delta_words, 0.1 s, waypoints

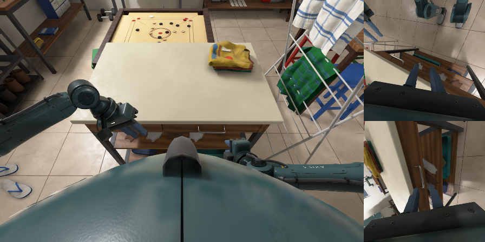R 169 551 269, -8 70 71, 8 71 -70, 27. L -145 484 288, 46 89 -1, -89 46 0, 28. Base. Head 0 55. Camera 1352, 0 82 57, 100 0 0

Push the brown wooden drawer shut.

done
